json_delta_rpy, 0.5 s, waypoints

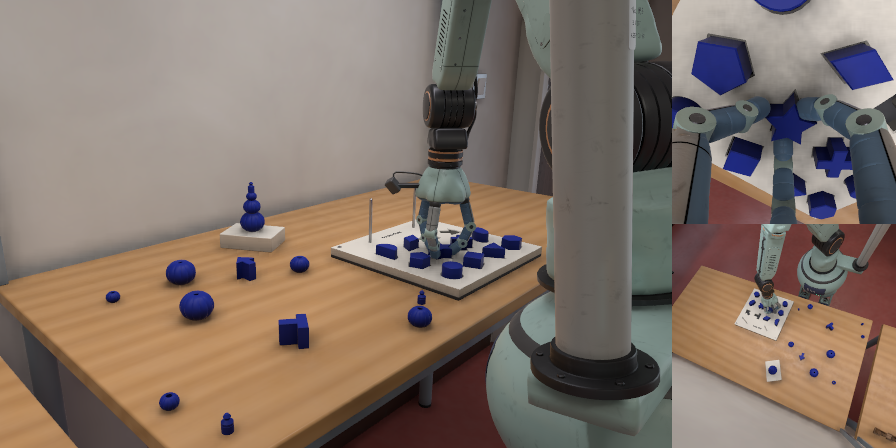R 309 -195 37, 0 0 -100, 27 -96 0, 27, tips 0 -22 146, 17 10 146, -20 11 146. Base. Camera -219 616 365, 67 -69 -29, -72 -70 0

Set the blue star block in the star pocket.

{"arm": {"position": {"x": 0.0, "y": 0.0, "z": 6.0}, "rotation": {"roll": 0.1, "pitch": 0.1, "yaw": 0.1}, "grip": 0.40, "thumb": {"thumb_x": 0.0, "thumb_y": -14.7, "thumb_z": 0.1}, "index": {"index_x": 13.9, "index_y": 8.1, "index_z": 0.2}, "middle": {"middle_x": -11.5, "middle_y": 6.6, "middle_z": 0.3}}, "base": {"forward": -0.6, "left": 0.4, "turn_left": 0.0}}
